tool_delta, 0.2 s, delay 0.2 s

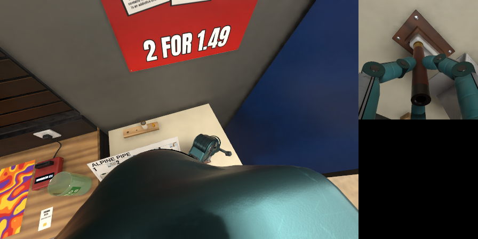R 146 717 204, -3 100 -1, -85 -3 -53, 13, tips 0 -13 152, 13 8 152, -14 8 152. Base. Camera 856, 0 87 50, 100 0 0

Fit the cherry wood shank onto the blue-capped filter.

R500500512500500500510t500526483i465483471m535483472 B500500500
